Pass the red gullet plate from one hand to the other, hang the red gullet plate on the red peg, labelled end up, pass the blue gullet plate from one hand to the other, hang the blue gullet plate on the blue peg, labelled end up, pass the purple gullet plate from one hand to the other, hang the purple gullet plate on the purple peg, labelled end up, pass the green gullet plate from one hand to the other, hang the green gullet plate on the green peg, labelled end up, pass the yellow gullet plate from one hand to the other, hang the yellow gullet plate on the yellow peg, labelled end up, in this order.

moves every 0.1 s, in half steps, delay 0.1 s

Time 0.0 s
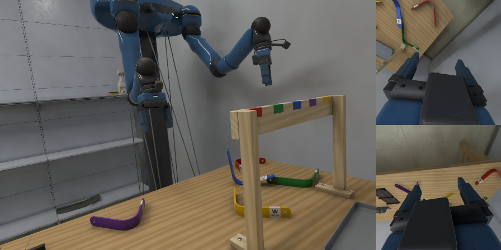C507 R468525451511598483577503564094e434491532 L580492480504599491541507591094e544464551

hold
B501499500
B505495499
L500500500 B511489498
B516484498
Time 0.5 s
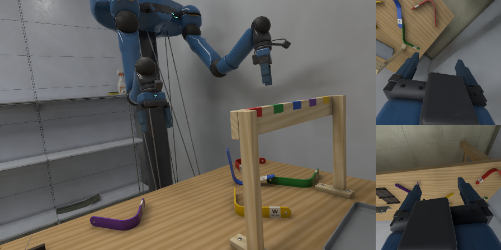C507 R467524449511598482577503563094e434491529 L580492477504599490542508591094e543464548

B520479497
B524475496
B528472496
B531470495
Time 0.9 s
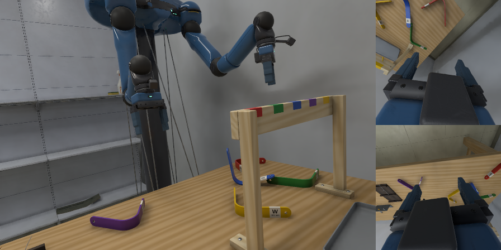C507 R464525433511598482578503563094e432491515 L577492460504599490543507590094e542464532

B532468495
B532467495
B533467495
B532468495
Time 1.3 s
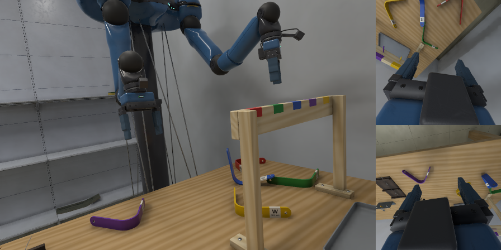C507 R461525415511598482579503561094e430491500 L574492441503599490544507590094e540464516

B530470495
B528472495
B525475496
B520479497
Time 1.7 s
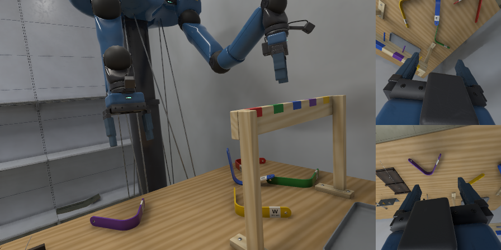C507 R457525396510598482580502560094e427491481 L570492420503600491545507589094e537464496

B516484498
B511489498
B506495499
hold
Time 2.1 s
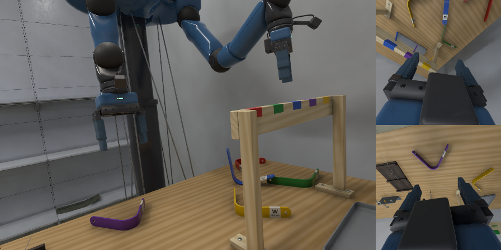C507 R455525387510598482580502560094e425491470 L568493410503600491546507589094e536464484

hold
hold
hold
hold
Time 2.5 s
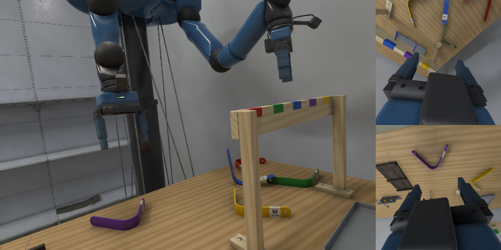C507 R455525388510598482580503560094e425491471 L569492412503599490546507589094e536464484

hold
hold
hold
hold
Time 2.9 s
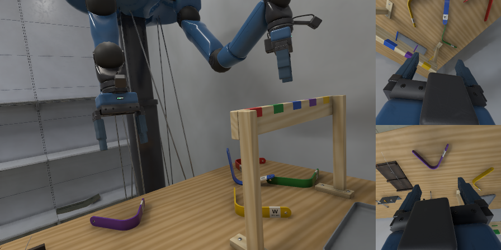C507 R455525387510598482580503560094e425491471 L568492411503599491546507589094e536464484

R505500504500492500460 L499518512501498497460
R510504506500484500460 L500540522499494494460
R515506510500480500460 L498556530500492491460
R517506511502476499500 L498564539499492489460
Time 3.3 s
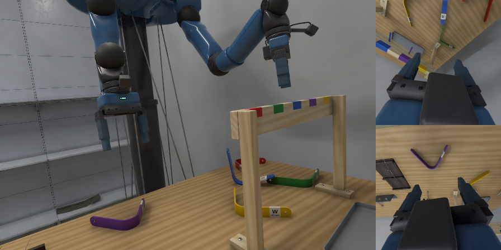C507 R457525388512598483575503566094e425491471 L569498414507599490543506590080e534467487

R519506515502470499500 L495574550498492488461
R523506517502466499464 L494580562499490485500
R524508519500464500500 L489578569499488485500
R524508517499464498500 L486572573499488485500
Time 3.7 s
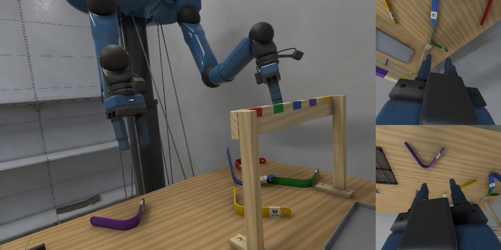C507 R461527392515598487558502582048e425491471 L568515426517598490537503593033e528478500

R524510515501464497500 L482568577499488485500
R524508515501464497500 L479564581499488485500
R523508517499464498500 L476560583497490486500
R523508517498466496500 L472556585497490486500
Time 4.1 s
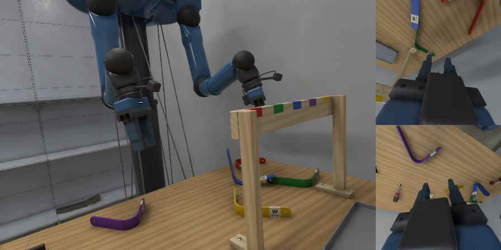C507 R467529395520598492529502596048e426491472 L563531446530595491528500596033e516489524

R524508517498466496500 L469554587497488486500
R524508517498464496500 L469554582497488486500
R524508515497464495500 L474562575498492488500
R524508515497466495500 L480566565497494490500
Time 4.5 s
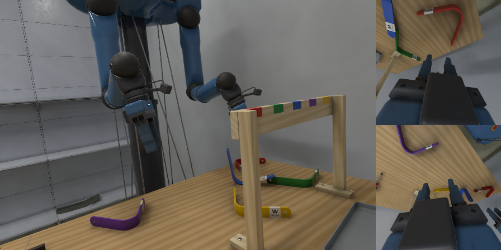C507 R472531399524597496506502600048e426491472 L557542462540591492521500598033e509491540

R524508515497466495500 L486560550499496494500
R524508515497466495500 L494550535500496496500
R520506512497470495500 L498540522
R515504510498476496500 L499530512
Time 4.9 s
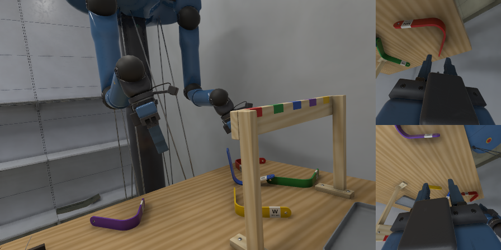C507 R478533402528596501478505597048e426491472 L555556472545589492517500598033e506491553

R511504508498484496500 L501518506
R508504507498488496500 L501508502
R505502504 L500502500
R503500501500498500500
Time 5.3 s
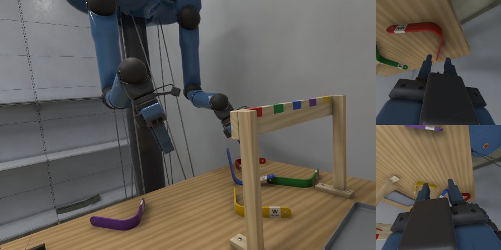C507 R479534404530595503468507595048e426491472 L555558473544589492517500598033e505491553

hold
R500498500
hold
hold
L514528497
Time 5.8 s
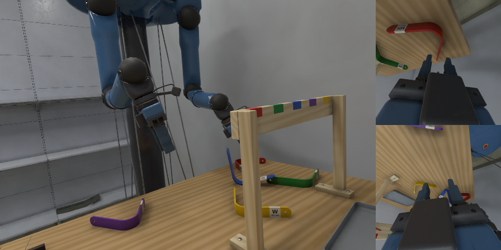C507 R480534403530595503468507595048e426491472 L555558473544589492517500598033e505491553

L529556494499500498500
L528554497
L519538497
L511518499
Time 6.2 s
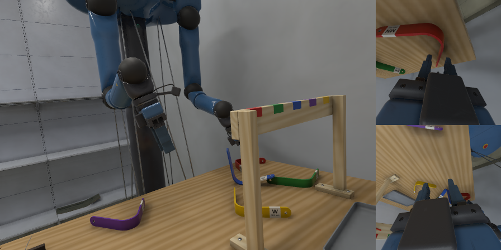C507 R480534403530595503468507595048e426491472 L560568472545589492517500599033e507491548

L503504501
L498500501
hold
L500500500500502500466
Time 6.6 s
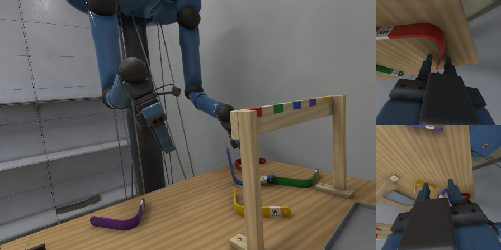C507 R480534404530595503468507595048e426491472 L560570472545589492517500598033e507491547

hold
hold
hold
hold
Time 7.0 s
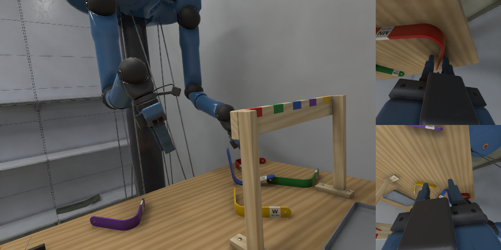C507 R480534403530595503468507595048e426491472 L561570472545589491518500598016e507491547

hold
hold
hold
R502496508499492498500 L497482499499500503500
R504490516497484495500 L493466499497502506500
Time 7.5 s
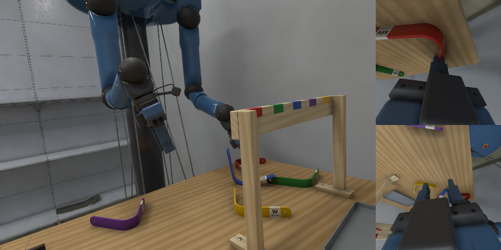C507 R480534404530595503468507594048e426491472 L560569472545589492518500598003e507491548

R505486522495478494500 L487458498494506510500
R507484526495474494500 L484458495493508513500
R510480531495470491500 L477456490491510518500
R511480533494466489500 L470456486489514522500
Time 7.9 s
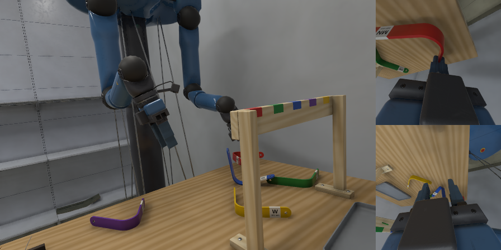C507 R481531408533594505454512588048e425491474 L558562471538591487522505597003e505491551

R511478535492464489500 L463460481485516524500
R510478536492464489500 L457468478484516526500
R510478536492464489500 L451474476484516526500
R511478535491466487500 L449478475483516524500
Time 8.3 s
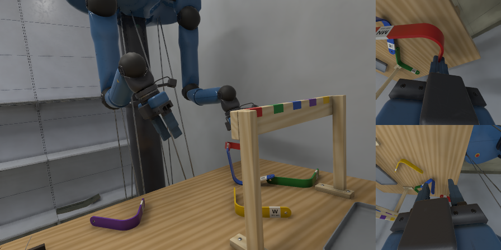C507 R483526415539592509434521572048e423491478 L550553467519595474531519593003e503491554

R510478536491466487500 L449480475481516524500
R510478536491466487500 L448480473481516524500
R511478535490466485500 L448482473481516524500
R511478535490466485500 L448482473481516524500
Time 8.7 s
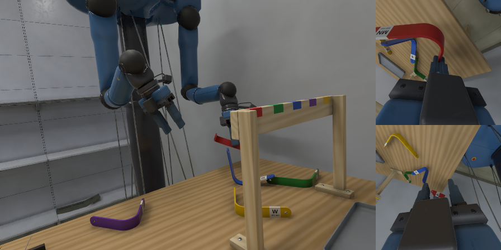C507 R486521423545588513420533550048e421491482 L539549462498592461537537585003e502490555

R511476535488468486500 L446482474481514524500
R510478536488468486500 L449482475480514522500
R510478536487468484500 L456484480481512519500
R512478536487468484500 L467486484485510515500
